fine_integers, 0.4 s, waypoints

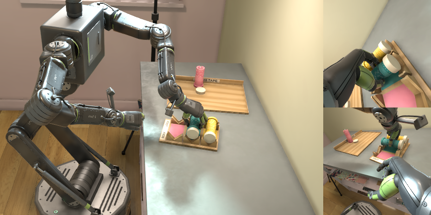R 303 -140 95, -23 68 -70, 95 32 0, 43, tips 15 7 125, 15 86 125, 6 44 74, -10 40 66, -22 39 60. L 562 -64 65, 8 26 -96, -100 -2 -9, 36, tips 15 -20 124, 24 -71 126, 6 -71 125, -10 -42 56, -22 -41 51. Base. Camera 646 -1458 1081, -14 82 -56, 98 20 5
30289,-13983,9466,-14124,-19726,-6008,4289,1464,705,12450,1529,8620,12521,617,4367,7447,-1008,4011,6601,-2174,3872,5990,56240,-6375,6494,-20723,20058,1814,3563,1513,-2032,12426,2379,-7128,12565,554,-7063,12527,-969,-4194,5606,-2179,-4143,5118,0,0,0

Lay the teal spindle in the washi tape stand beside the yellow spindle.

30262,-13887,9427,-14143,-19708,-6025,4361,1455,630,12460,1525,8624,12518,618,4367,7475,-1011,3980,6646,-2153,3873,6003,56266,-6389,5572,-20654,20204,1850,2277,1510,-1914,12426,2379,-7218,12560,581,-7161,12527,-986,-4111,5605,-2054,-3966,5269,11,2,0
